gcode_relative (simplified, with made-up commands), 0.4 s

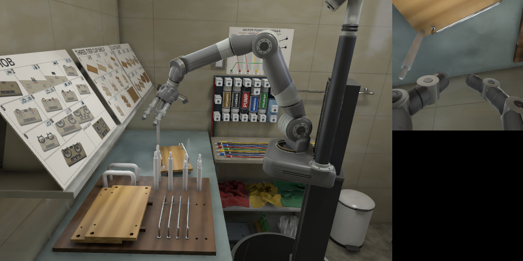R 710 85 258, 39 6 -92, -10 99 2, 23, tips 0 -24 175, 30 124 157, 0 22 178, -30 124 158. Camera 68 1226 647, 34 -88 -33, -93 -37 3

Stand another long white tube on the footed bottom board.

G91 G1 X-47.4 Y72.6 Z-1.5 A-0.9 B2.2 C6.2 S23.3
